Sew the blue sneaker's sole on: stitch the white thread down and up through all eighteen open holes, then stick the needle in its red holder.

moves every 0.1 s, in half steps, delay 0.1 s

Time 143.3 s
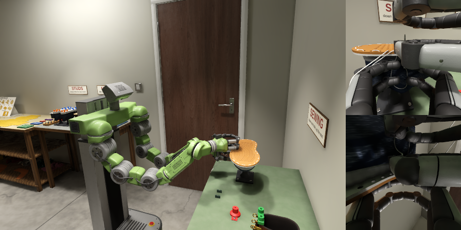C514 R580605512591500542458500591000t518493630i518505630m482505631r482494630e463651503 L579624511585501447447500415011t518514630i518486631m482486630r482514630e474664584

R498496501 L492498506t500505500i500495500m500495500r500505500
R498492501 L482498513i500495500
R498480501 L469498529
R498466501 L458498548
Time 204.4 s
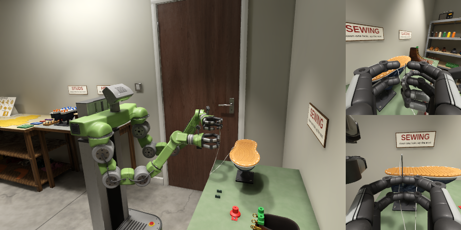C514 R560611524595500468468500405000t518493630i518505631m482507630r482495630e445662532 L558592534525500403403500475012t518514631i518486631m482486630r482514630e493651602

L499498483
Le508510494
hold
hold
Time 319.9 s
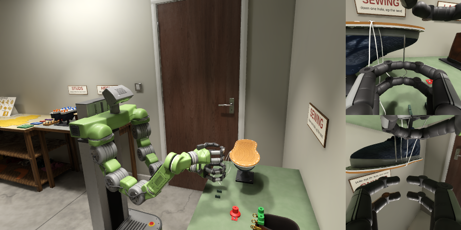C514 R559604485589500545455500589012t518486631i518514631m482514631r482486630e454656486 L562636483586500450450500414000t518506630i518494630m482494630r482506630e468672569

R550502523 L527496530
R534504517 L514498520
R518504510 L505498511
R504500505
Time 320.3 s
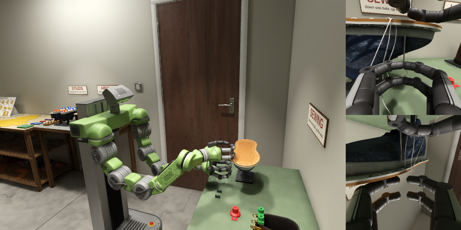C514 R566605488589500545455500589012t518486631i518514631m482514631r482486630e458653489 L566636487586500449449500414000t518506630i518494630m482494630r482506630e469672571

R499498503
R499498503
hold
hold
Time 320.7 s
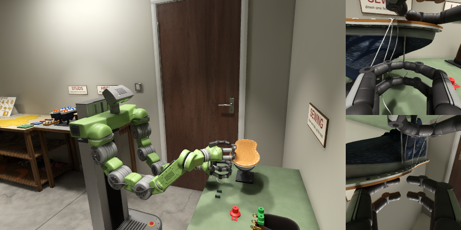C514 R567605488589500545455500589012t518486631i518514631m482514631r482486630e458653489 L566636487586500449449500414000t518506630i518494630m482494630r482506630e469672571

hold
hold
hold
hold
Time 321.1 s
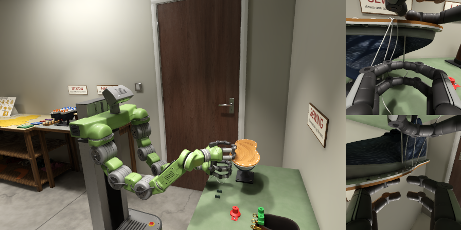C514 R567605488589500545455500589012t518486631i518514631m482514631r482486630e458653489 L566636487586500449449500414000t518506630i518494630m482494630r482506630e469672571

hold
hold
hold
hold
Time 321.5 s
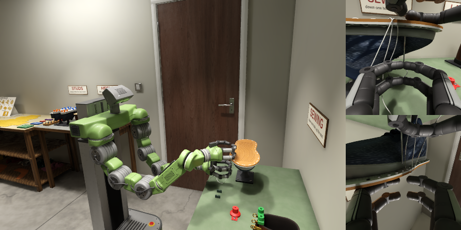C514 R567605488589500545455500589012t518486631i518514631m482514631r482486630e458653489 L566636487586500449449500414000t518506630i518494630m482494630r482506630e469672571

hold
hold
hold
hold
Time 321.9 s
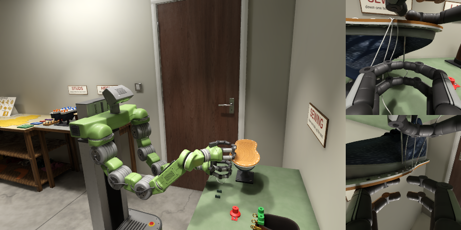C514 R567605488589500545455500589012t518486631i518514631m482514631r482486630e458653489 L566636487586500449449500414000t518506630i518494630m482494630r482506630e469672571

L499496503
L499492503
L499486503499500503500
R498498501 L498480501
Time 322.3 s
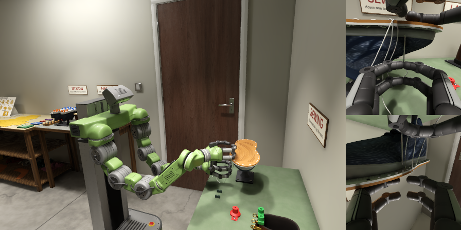C514 R567605488589500545455500589012t518486631i518514631m482514631r482486630e458653489 L567634487586500449449500414000t518506630i518494630m482494630r482506630e470672571

L500474500
L498468501
L499464503
L499464503
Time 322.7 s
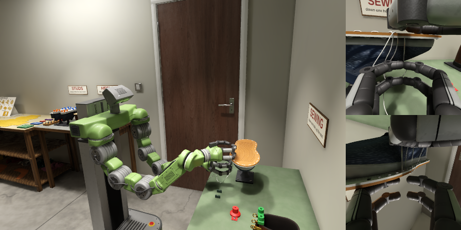C514 R567605488589500545455500589012t518486631i518514631m482514631r482486630e458653489 L567629487586500449449499414000t518506630i518494630m482494630r482506630e471669569

L499470503
L499480503
L499490503
hold
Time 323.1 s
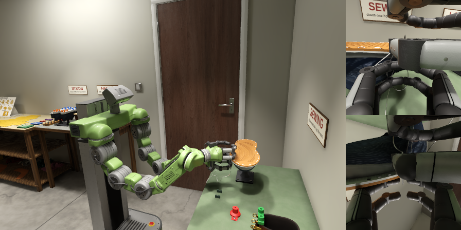C514 R567605488589500545455500589012t518486631i518514631m482514631r482486630e458653489 L567624487586500449449499414000t518506630i518494630m482494630r482506630e472667568

hold
hold
hold
hold
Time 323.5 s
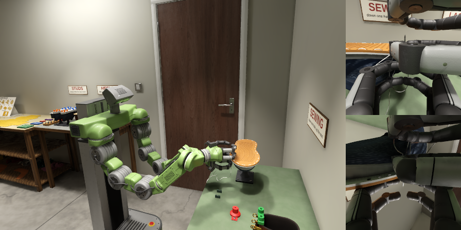C514 R567605488589500545455500589012t518486631i518514631m482514631r482486630e458653489 L567624487586500449449499414000t518506630i518494630m482494630r482506630e472667568

hold
hold
hold
hold
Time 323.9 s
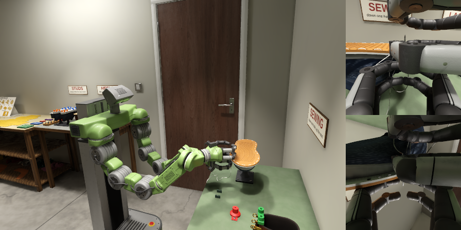C514 R567605488589500545455500589012t518486631i518514631m482514631r482486630e458653489 L567624487586500449449499414000t518506630i518494630m482494630r482506630e472667568

hold
hold
Rt500505500i500495500m500495500r500505500
hold
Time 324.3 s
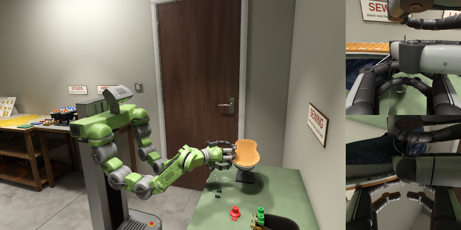C514 R567605488589500545455500589010t518488631i518513631m482513631r482487630e458653489 L567624487586500449449499414000t518506630i518494630m482494630r482506630e472667568

Rt500505500i500494500m500495500r500505500
Rt500504500i500494500m500495500r500505500
Rt500503500i500495500m500495500r500505500
Rt500501500m500495500
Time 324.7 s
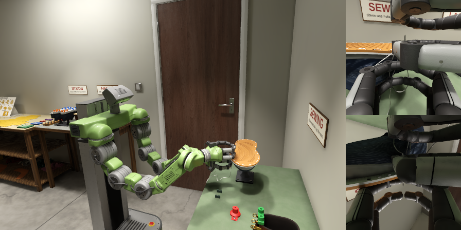C514 R567605488589500545455500589000t518493631i518507632m482507631r482493631e458653489 L567624487586500449449499414000t518506630i518494630m482494630r482506630e472667568

Rt500500498i500497497m500498498r500502498
Rt500502497i500495495m500496496r500504496
Ri500495496
R496498502t500503499i500495498m500495497r500505498
